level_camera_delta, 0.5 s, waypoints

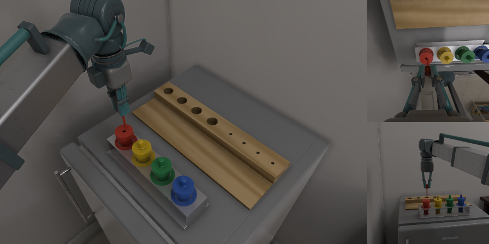R -150 462 473, 0 100 0, 70 0 -71, 12. Camera 652, -1 74 68, 100 1 0

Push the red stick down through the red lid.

R492514502499500500496
